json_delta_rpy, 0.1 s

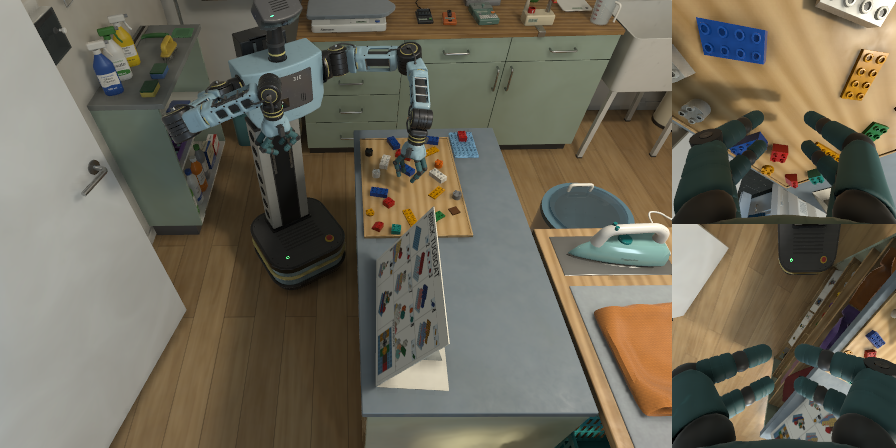R 415 -179 1145, 0 0 -100, 0 100 0, 19, tips 19 -18 109, 19 17 109, -19 17 109, -19 -17 109. L 542 253 937, 8 -19 -98, 93 38 0, 41, tips 18 28 131, 19 -29 131, -19 -28 131, -19 28 131. Base. Camera 1472 -561 2037, -58 32 -75, 50 86 -3

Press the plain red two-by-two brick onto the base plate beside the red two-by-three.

{"left": {"position": {"x": 7.4, "y": -24.2, "z": -0.8}, "rotation": {"roll": 0.0, "pitch": 0.1, "yaw": -2.4}}}
